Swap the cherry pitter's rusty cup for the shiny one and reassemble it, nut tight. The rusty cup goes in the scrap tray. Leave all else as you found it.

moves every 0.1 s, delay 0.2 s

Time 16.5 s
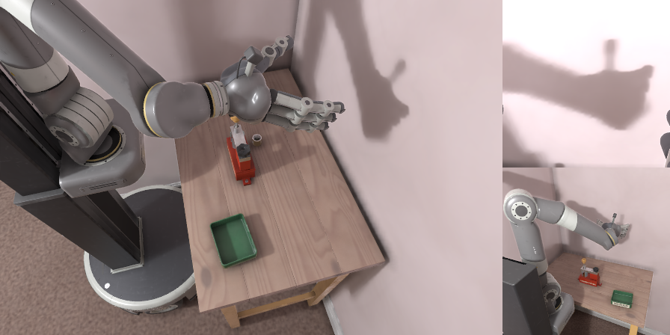C556 R525597366588515545540526412152t500408676i530590678m500590678r470590678e389536375

hold
R500498500
R500494500e500494500
R500488500e501488500
R500483500e501482500
R500479500e499480500
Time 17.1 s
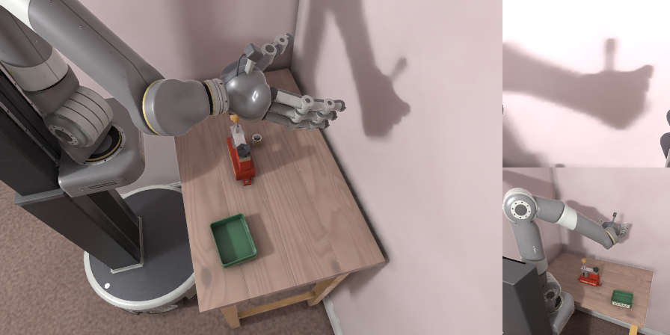C556 R525596366588515545540526412152t500408676i530590678m500590678r470590678e389535375

R500475500e497479501
R500475500e497480501
R500478500e499480500
R500480500e500480500
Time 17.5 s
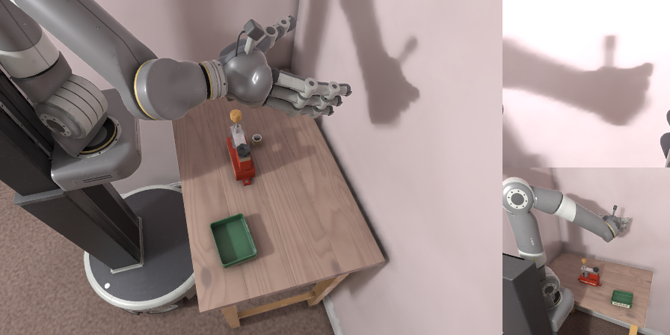C556 R525585366588515545540526412152t500408676i530590678m500590678r470590678e388527375

R500480500e500480500
R500481500e501480500
R500480500e500480500
R500481500e500480500
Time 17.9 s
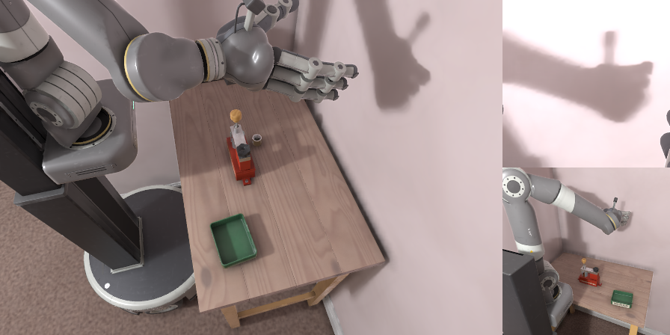C556 R525576366588515545540526412152t500408676i530590678m500590678r470590678e388518375

R500480500e500480500
R500480500e500480500
R500480500e500480500
R500480500e500480500
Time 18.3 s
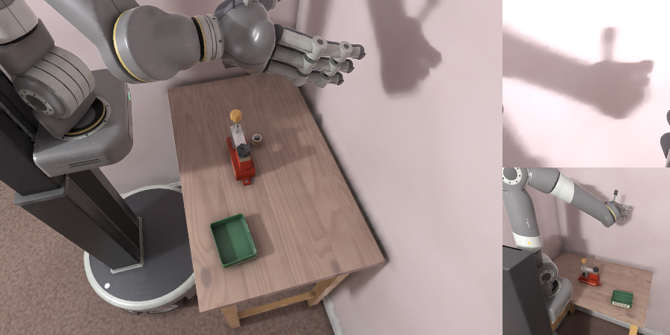C556 R525567366588515545540526412152t500408676i530590678m500590678r470590678e388509375

R500481500e501480500
R500482500e501480500
R500481500e501480500
R500480500e500480500
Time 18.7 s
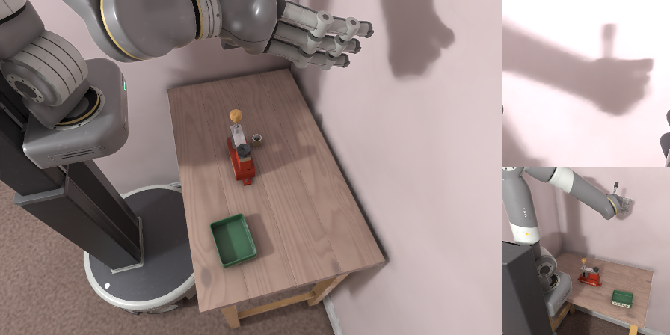C556 R525559366588515545540526412152t500408676i530590678m500590678r470590678e388501375

R500481500e501480499
R500486500e504480498
R500492500e503487499
hold
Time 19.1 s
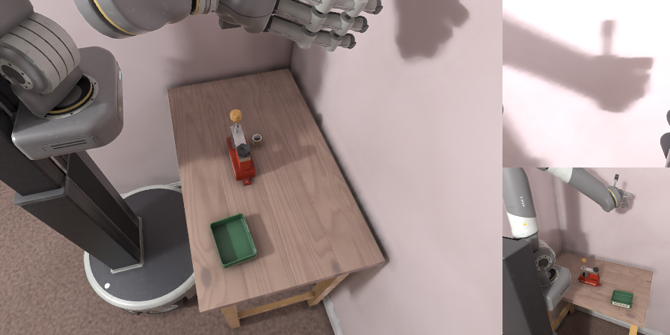C556 R525551366588515545540526412152t500408676i530590678m500590678r470590678e388492375

hold
hold
hold
hold
R500508500501500503500t500506500i500494500m500494500r500494500
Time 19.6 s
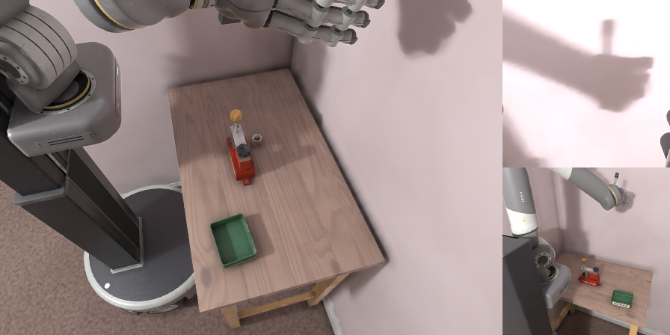C556 R525549366588515545540526412152t500408676i530590678m500590678r470590678e389489375

R501517500502500508500t500512500i500488500m500488500r500488500
R502528500504501513500i500489500m500489500r500489500
R503536500504501516500t500509499i500490499m500490499r500490499
R502539500504501518500t500507499i500490499m500490499r500490499
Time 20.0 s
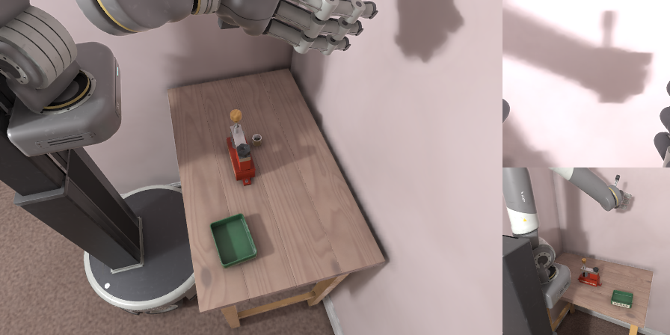C556 R526554366587521545537532413142t500416677i530581679m500581679r470581679e390489374

R502540499505501519500t500507500i500489500m500489500r500489500
R501540499504502519500t500507500i500488500m500488500r500488500
R500540499503503518500t500507500i500488500m500488500r500488500
R498538499503504518500t500508500i500488500m500488500r500488500
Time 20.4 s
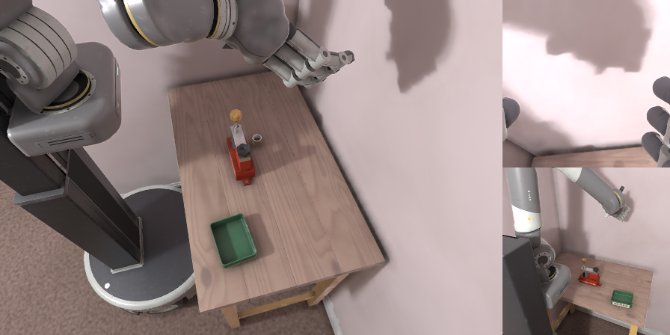C556 R526572366579540546525547415120t500425676i530568678m500568678r470568678e398489372

R497538499503504519500t500508499i500488500m500488500r500488500
R496538498502505519500t500509499i500488500m500488500r500488500
R496537497501505518500t500510500i500488500m500488500r500488500
R494535497501506518500t500510500i500488500m500488500r500488500
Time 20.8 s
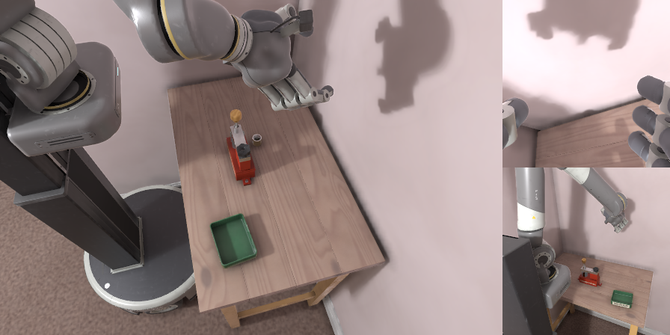C556 R525588366570556544509555417100t500432676i530556678m500556678r470556678e407489370

R493534497500507518500t500511500i500488500m500488500r500488500
R492532497499508517500t500511500i500489500m500489500r500489500
R492531497499509517500t500511500i500495500m500495500r500495500
R491529497499510517500t500512500i500496500m500496500r500496500
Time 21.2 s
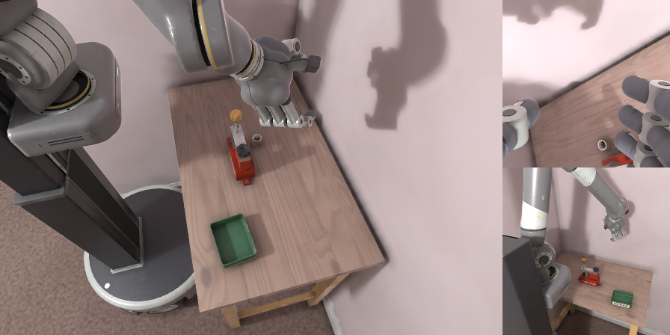C556 R522606364554575539483555418072t500444676i530540678m500540678r470540678e415491369

R491527496498511516500t500512500
R491525497497512515500t500507500i500499500m500499500r500499500
R491523498497512515500t500507499i500495499m500495499r500495499
R491521499496513514500t500503500i500499500m500499500r500499500
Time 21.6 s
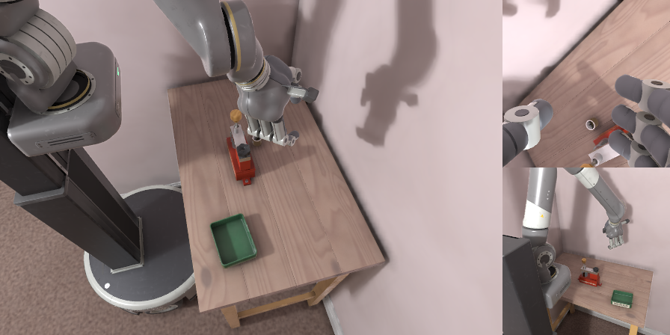C556 R518618362541586531461548421056t500456676i530535678m500535678r470535678e422493369

R491518500496514513500t500506499i500497500m500497500r500497500
R490515502496514512500t500515497i500494499m500494499r500494499
R490513503496515511500t500502500i500502500m500502500r500502500
R490511506496516510500
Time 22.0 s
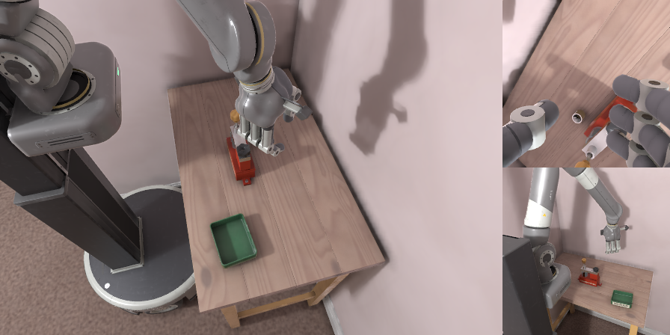C556 R514628361525595519435531431046t500463675i530532678m500532678r470532678e428494373

R490508508496517509500
R489505511497517508500
R488503513497517508500
R487502515497518507500
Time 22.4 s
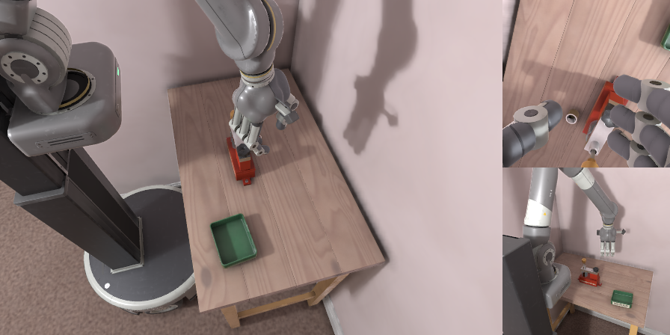C556 R509632364515598509417517448046t500465675i530534678m500534678r470534678e431496379

R486500518498518506500
R484497519498518506500
R483496519498518506500
R485496517499515505500
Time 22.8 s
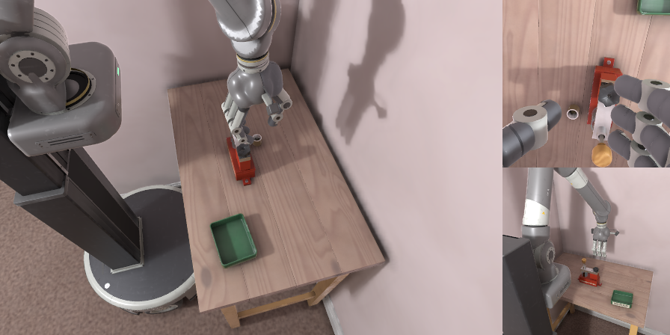C556 R503633371507600503404507472047t500464676i530534678m500534678r470534678e429495385

R488497514500511504500
R493499508500506502500
R498500502
hold
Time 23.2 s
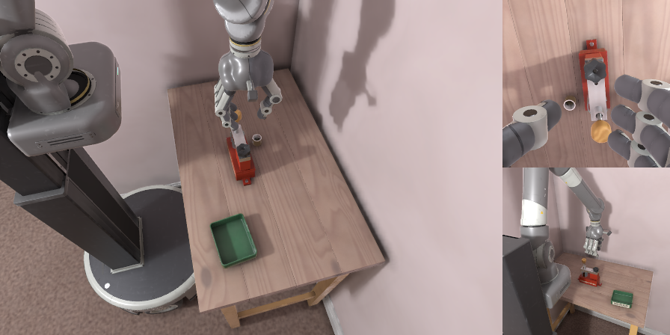C556 R496631378500600500400500492047t500464676i530534678m500534678r470534678e425494388

hold
R499505498500503500500t500502500i500499500m500499500r500499500
R498511497500506500500t500506499i500497500m500497500r500497500
R498519496500510500500t500502500i500499500m500499500r500499500
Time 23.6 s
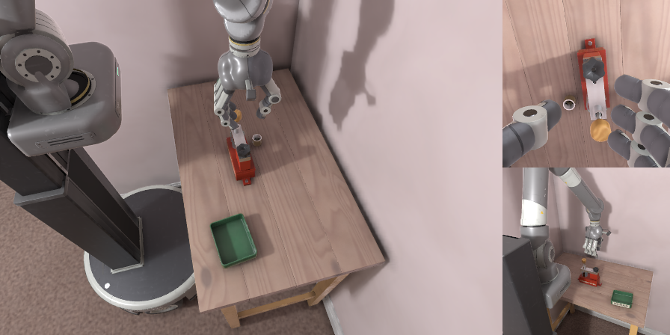C556 R496631378500600500400500493047t500464676i530534678m500534678r470534678e425494389

R497525496500513500500t500507499i500496500m500496500r500496500
R496528495500514500500t500498500i500501500m500501500r500501500
R496526495500513500500i500501500m500501500r500501500
R497520495500511500500t500496501
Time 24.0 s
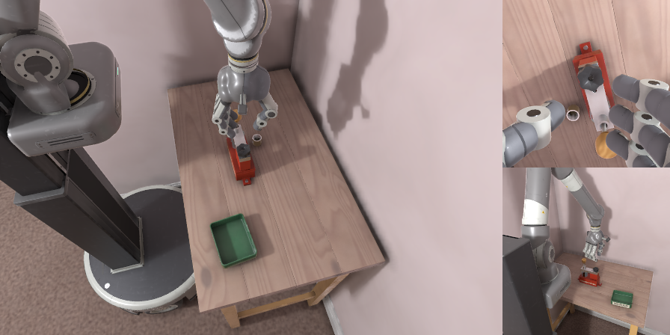C556 R495639376500600500400500507041t500468675i530532678m500532678r470532678e431497391

R498514497500508500500
R499507499
hold
hold
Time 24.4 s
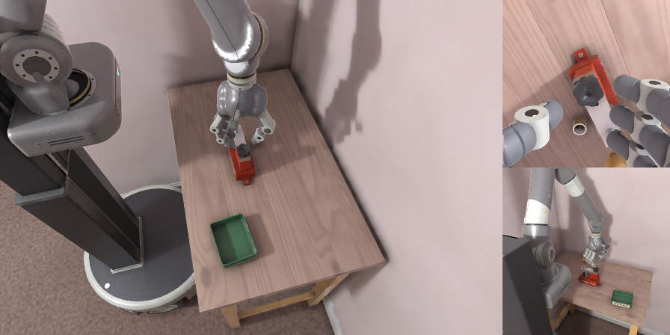C556 R494649374500600500403500524044t500465676i530533678m500533678r470533678e438501394

R499508501500503500500t500499500e506505509
R499517502500507500500e514511516
R500525502500509500500e519516519
R499528501500509500500e522518516
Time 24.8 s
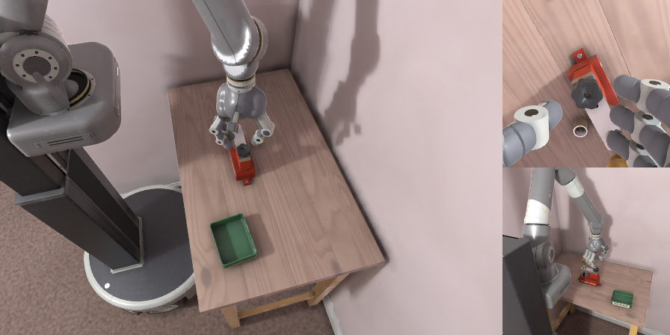C556 R494651374500600500404500527045t500465676i530533678m500533678r470533678e439502396

R499524500500507500500
R500518500
R500510500500501499500
hold
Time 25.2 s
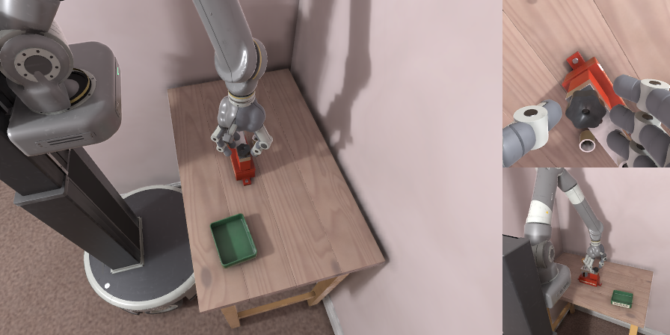C556 R494662375499600500408499538045t500464676i530533678m500533678r470533678e448509402

hold
Rt500504500i500496500m500496500r500496500
Rt500508500i500494500m500494500r500494500
Rt500508498i500497499m500497499r500497499
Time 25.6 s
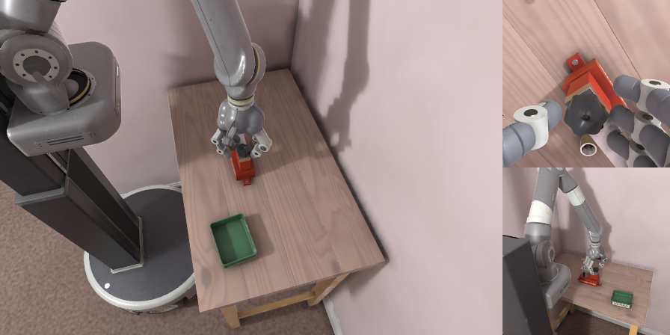C556 R493664375500600500408500539045t500464676i530533678m500533678r470533678e450510402

Rt500503500i500498500m500498500r500498500
Rt500499500i500496500m500501500r500496500
Ri500497501r500497501
Ri500496500r500496500
Rt500503499i500499500m500499500r500499500
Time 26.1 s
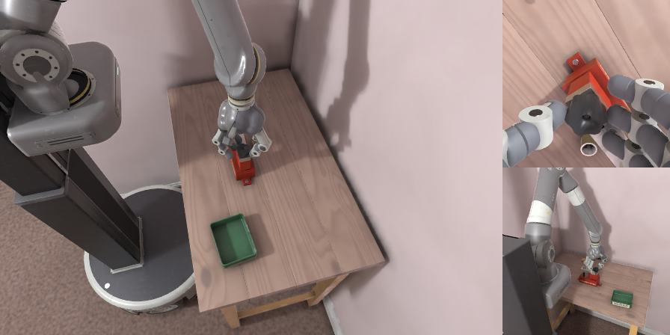C556 R494664375500600500408500538037t500469676i530528678m500530678r470528678e450510402

Rt500515495i500494498m500493498r500494498
Rt500526490i500489496m500487496r500489496
R500500501500499500500t500529488i500487495m500485495r500487495
R499499501500495500500t500526489i500491497m500484495r500491497
R497499501500490500500t500526490i500494499m500480495r500494499
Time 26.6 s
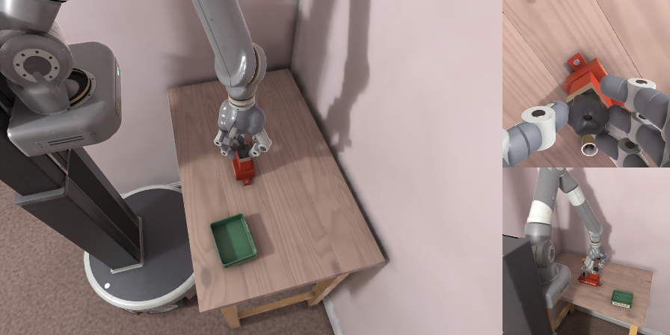C556 R494664375500600500408500538033t500473674i530518675m500530677r470518675e450510402

R497499502500480500500i500496500m500478495r500496500
R496499502500470500500t500524491r500498500
R496499501501460500500t500522491i500500501m500479494
R496500501500451500500t500519493i500503501m500482496r500502501
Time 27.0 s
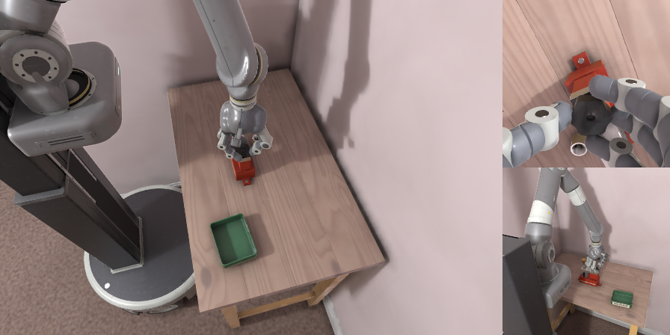C556 R495664375500600500401500516032t500476674i530510673m500531678r470510673e450510400

R496500500500447500500t500516494i500504501m500485496r500504501
R496500500500447500500t500513495i500505501m500486497r500505502
R496500499500447500500t500512496i500504501m500485496r500505501
R496500498500448500500t500511496r500503501e499496475
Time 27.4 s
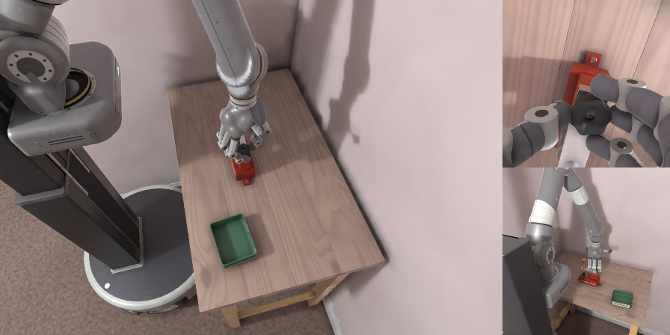C556 R495664376500600500415500447033t500475675i530513674m500531678r470512674e450508392

R497500498501456500500t500513496e499497477
R498500498501467500500t500516494i500499500m500485496r500499500
R498500498500482500500t500518494m500485496
R498500498500494500500i500498499m500484496r500498499
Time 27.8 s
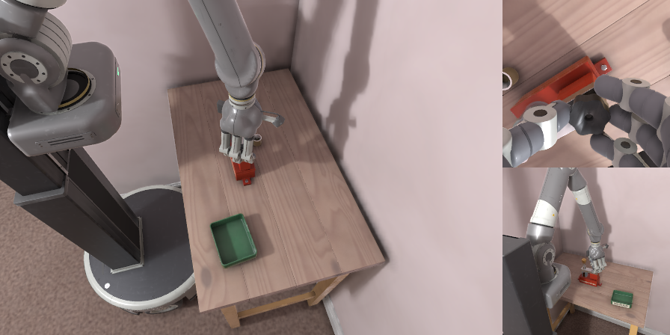C556 R494664376500600500470500405033t500473675i530516675m500530678r470516675e450506384

Ri500498500r500498500
Rt500517494i500499500r500499500
Rt500512496m500488497
R499500497500501500500t500504499i500501500m500496499
R498500497500505500500t500499500m500501500r500501500
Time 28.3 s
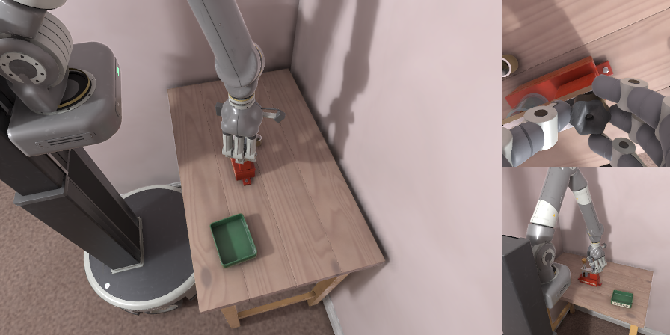C556 R494664376500600500480500402033t500474675i530514675m500530678r470514675e450506382

R498500497500522500500t500498500i500503500m500502500r500503500
R499500498500541501500t500498499i500504500m500504500r500505500
R500500499500551501500t500498499i500505500m500505500r500506500
R501501499500554500500t500494500i500514502m500505500r500513502
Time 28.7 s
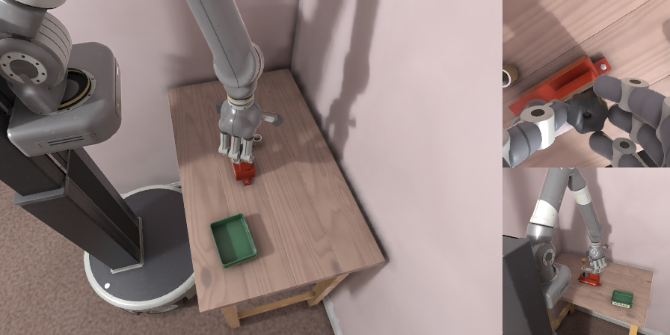C556 R493664375500600500458500409038t500470676i530515675m500532678r470515675e450506383

R500500499500554500500t500493500i500514502m500502500r500513502e500503519
R499500499500554500500t500502501i500505503m500495500r500504503
R500500500499553500500m500489500
R500500500499550500500t500504500m500495500r500497501e500506521
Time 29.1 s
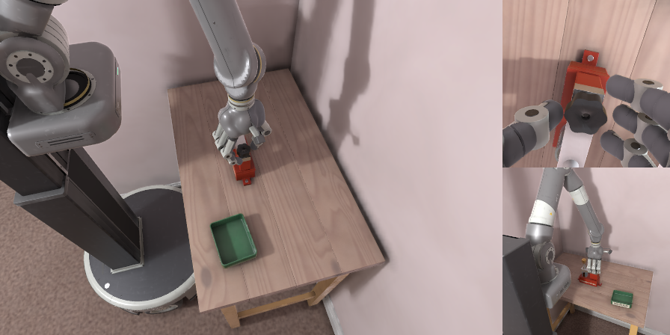C556 R494664375500600501405500468048t500465676i530528677m500536678r470528677e450508392

R501500501500538500500t500505500m500495500
R500500499500521500500t500505498i500498499m500498499r500498499
R500500500500497500500t500512496i500494498m500494498r500494498
R499500500500475500500t500518493i500491497m500490497r500491497
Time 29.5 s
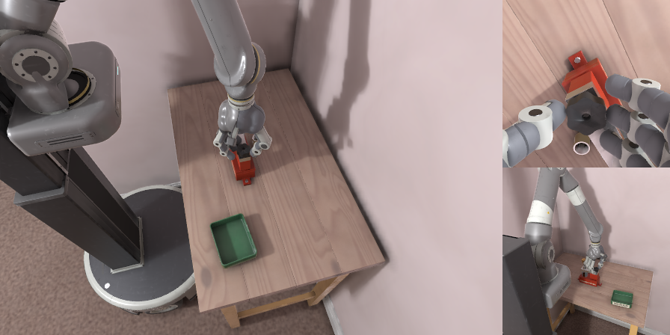C556 R494664375500600500405500533037t500469676i530526678m500529678r470526678e450510400

R499500500500459500500m500490497r500492498
R499499500500449500500t500517495i500495499m500489497
R498499500500445500500t500515496
R498499500500444500500t500513496
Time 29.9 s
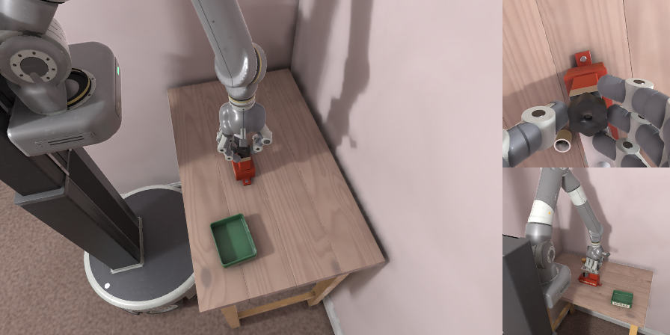C556 R494664375500600500400500492033t500473675i530518676m500529678r470517676e450509397

R498499499500444500500t500510497i500501501m500491498r500501501
R498499499500445500500t500507498i500502501m500494499r500502501e499496475
R498499499500453500500t500502500i500501500m500498500r500501500
R498499498501467500500t500499500m500501500
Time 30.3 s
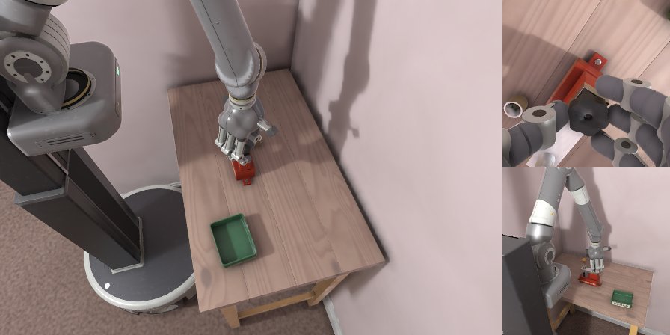C556 R494664375500600500439500421034t500473675i530517676m500530678r470517676e450507389

R499500499501500500500t500499500i500501500m500502500r500501500
R499500499500534500500t500498500i500503500m500504500r500503500
R500500500500550500500t500497499i500505500m500505500r500505500
R500500500500553500500t500494499i500512501r500512501
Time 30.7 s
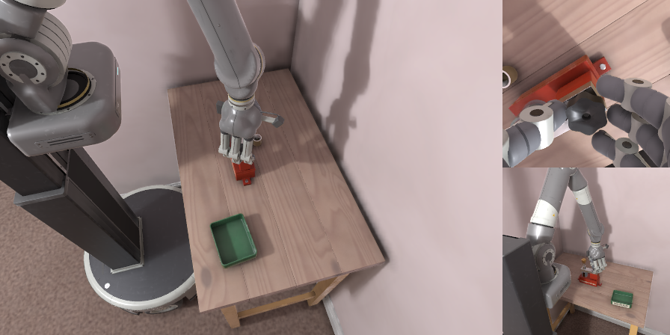C556 R494664375500600501458500409038t500470676i530518676m500531678r470518676e450506383

R500500499500554500500t500494500i500512502m500501500r500512502
R500500500500554500500t500503501i500502502m500495500r500503502
R500500500499553500500t500504500i500498501e500505522
R500500500499549501500m500494499
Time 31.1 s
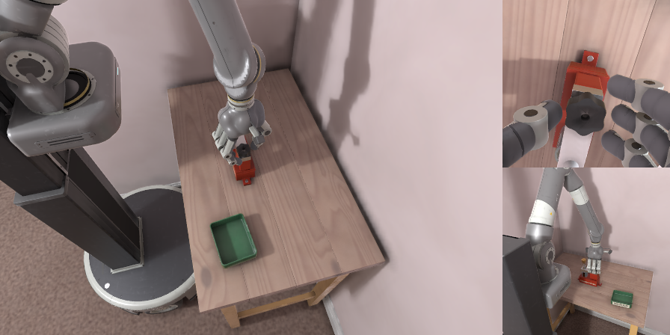C556 R494664375500600501405500469047t500464675i530529677m500535678r470529677e450507392

R500500500500537500500t500505500m500494500
R500500500500522500500t500503500i500499500m500498500
R500500500500498500500t500514496i500493498m500494498r500494498
R500500500500475500500t500524491i500488496m500488496r500488496
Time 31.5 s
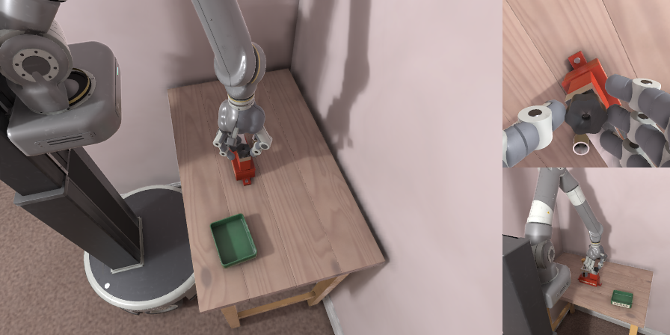C556 R494664375500600500405500532036t500469676i530526678m500529678r470526678e450510400

R500500500500458500500t500524491i500489496
R498500500500448500500t500520493i500492498m500485496r500492498
R497499500500445500500t500515495i500498500m500487497r500498500
R497499500500445500500t500511497i500502502m500489498r500502502
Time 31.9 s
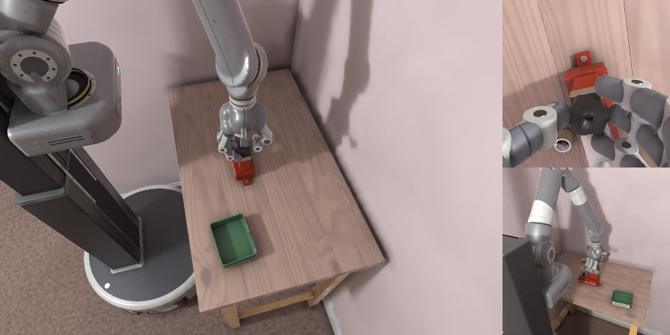C556 R494664375500600500400500501033t500474675i530516675m500530678r470516675e450509398

R497499499500444500500t500507498i500505502m500491498r500505502e499495474
R497499499500445500500t500504499i500505502m500492499r500505502
R498500498501453500500t500503499i500505501m500494499r500505501
R499500499501464500500t500502499i500504501m500495499r500504501
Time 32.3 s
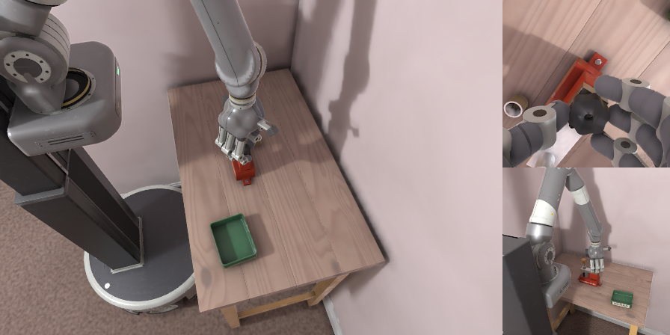C556 R494664376500600500439500420034t500473675i530516676m500530678r470517676e450507388

R499500499500479500500i500503501m500496499r500503501
Rt500504499m500495499
Rt500507498i500499500m500494499r500499500
Rt500509497m500493498
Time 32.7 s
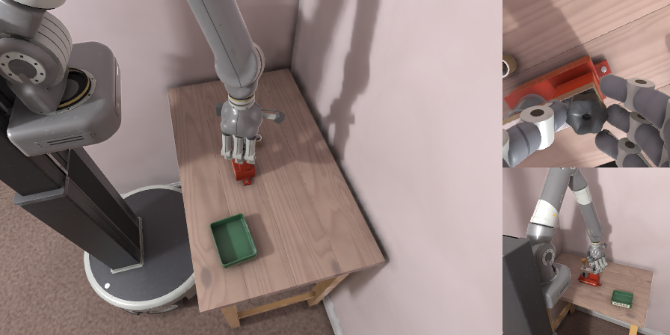C556 R494664375500600500479500402035t500470676i530521677m500529678r470521677e450506382

Rt500507499m500495499
Rt500502500i500501500m500498500r500501500
R499500499500505500500t500499500i500502500m500501500r500502500
R499500499500522500500t500497500i500503500m500502500r500503500
R500500500500540500500t500496500i500504500m500504500r500504500
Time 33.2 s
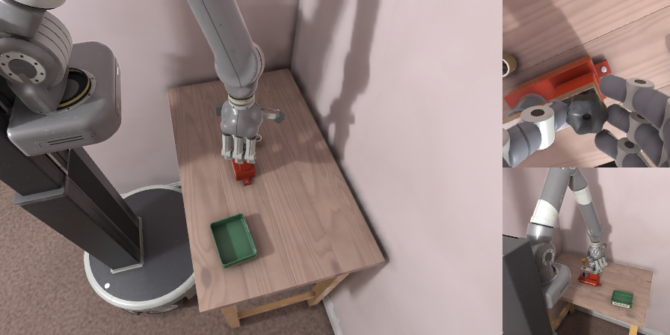C556 R494664375500600500478500402035t500470676i530520677m500529678r470521677e450506382

R501500500500550500500t500496500i500505500m500505500r500505500
R500500500500553500500t500495500i500510501r500509501
R500500500500554500500t500498500m500502500r500508501
R500500500500554500500t500505500i500499501m500494500r500498501e499504520
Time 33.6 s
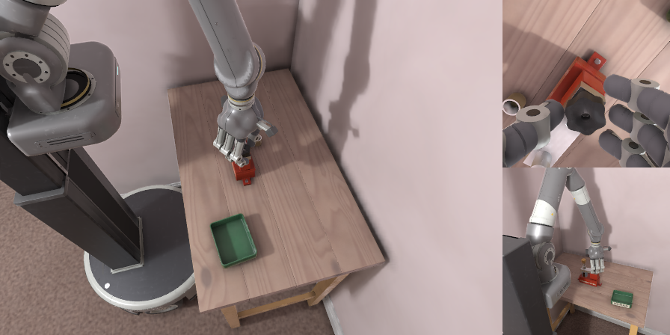C556 R494664375500600500426500433044t500466676i530525677m500533678r470526677e450507388

R500500500500553500500m500494500r500495500
R500500500500549500500m500494500
R500500500499537500500t500501500i500499500m500499500r500499500
R500500500499522501500t500509497i500496498m500495498r500496498
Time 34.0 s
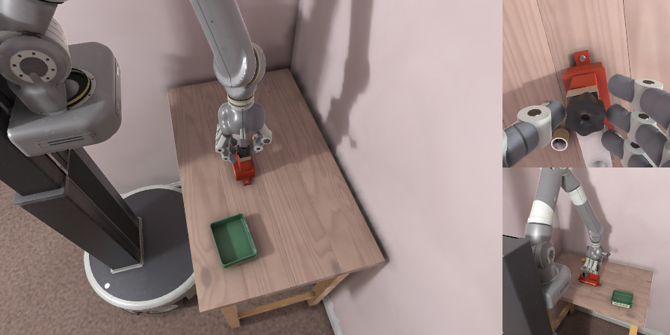C556 R493664375500600501400500508038t500468676i530527678m500529679r470527678e450509397

R500500500500498500500t500518494i500492497m500491497r500492497
R500500500500475500500t500521493i500490497m500489497r500490497
R499499500500458500500t500518493i500493498m500489497r500493498e500493478
R498499500500448500500t500517494i500495499m500486496r500495499
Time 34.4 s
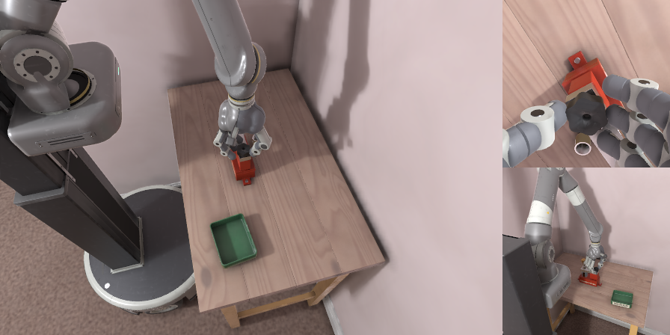C556 R494664375500600500403500525033t500472675i530521676m500528678r470521676e450510402

R498499500500445500500t500513496i500499501m500489498r500499501
R498499500500444500500t500510497i500502501m500490498r500501501
R498499499500444500500t500508498i500504501m500491498r500503501
R498499499501445500500t500505499i500503501m500494499
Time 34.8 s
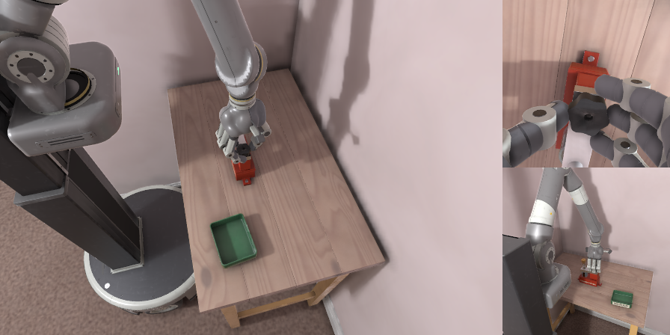C556 R494664375500600500412500452033t500473675i530516676m500529678r470516675e450508393

R498499499501453500500t500502500i500499500m500498500r500501500
R499500499500467500500t500500499m500501500r500499500
R499500499500500500500t500499499i500500499m500503500r500500499
R499500499500534500500t500498499i500503500m500504500r500502500
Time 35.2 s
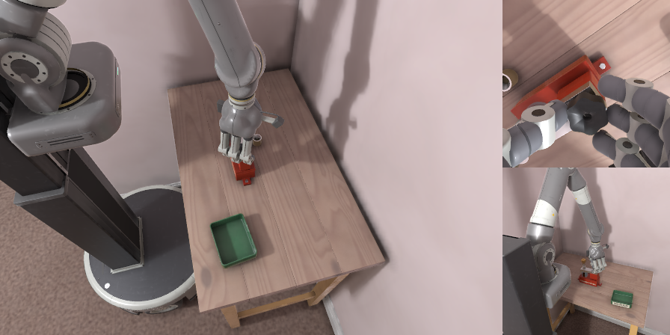C556 R494664375500600500461500408034t500471676i530519676m500529679r470518676e450506385

R500500499500550500500t500497500i500505500m500505500r500504500e500502514
R501500500500553500500t500494500i500512502r500513502
R500500499500554500500t500494500i500512502m500501500r500513502
R500500500500554500500t500503501i500502502m500494500r500503502
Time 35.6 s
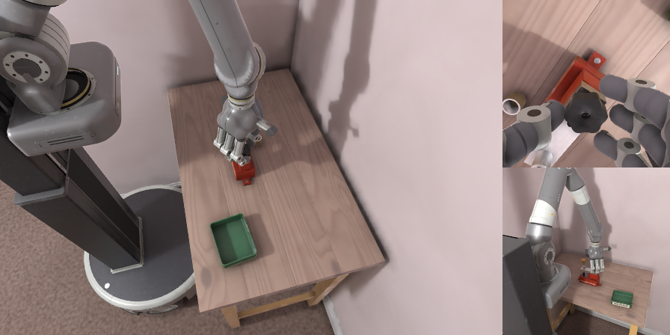C556 R494664375500600500426500433043t500468676i530521676m500534679r470520676e450507388

R500500501499552500500t500504500
R500500500499549500500m500494499
R500500500500538500500t500505500m500495500
R500500500500522500500t500505499i500497499m500496499r500498499
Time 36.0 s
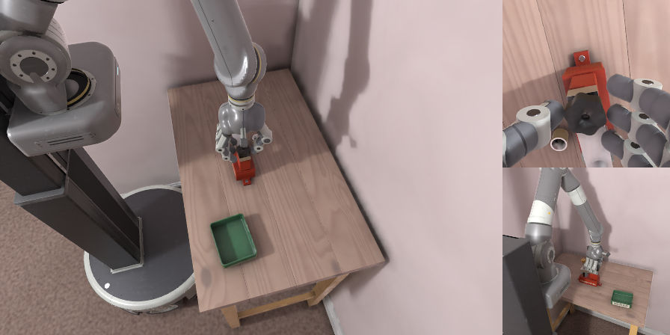C556 R493664375500600500400500499040t500467676i530527678m500530679r470527678e450509397

R500500500500497500500t500514496i500493498m500492498r500493498e500498496
R500500500500475500500t500522492i500489496m500488496r500489496e500495485
R500500500500458500500t500519493i500492497r500492497
R499500500500448500500t500516495i500494499m500487497r500495499
